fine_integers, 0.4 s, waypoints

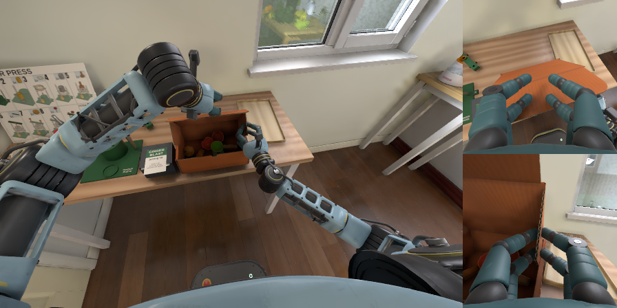R 567 -129 149, 98 17 4, 16 -98 11, 0, tips 19 -7 128, 19 8 131, -19 7 128, -19 -9 131. L 529 5 290, 68 -18 -71, -26 -97 0, 24, tips 19 20 131, 19 -20 131, -19 -20 131, -19 17 130. Base. Camera 128 -11 566, 61 -9 -78, -15 -99 0
56652,-12850,14939,-21224,-2959,-22384,0,1868,-725,12794,1857,795,13061,-1857,685,12805,-1857,-855,13095,52947,546,29000,27941,-3726,11491,2418,1865,2029,13093,1857,-2009,13105,-1857,-2000,13090,-1857,1741,13021,0,0,0

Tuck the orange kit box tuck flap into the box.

56694,-12851,15096,-21285,-3096,-22426,0,1871,-583,12677,1857,-827,12350,-1857,494,12712,-1857,1035,11998,51347,684,23800,25840,-3459,15016,2406,1865,2034,13090,1857,-2001,13110,-1857,-2048,13104,-1857,2178,13159,12,-17,1
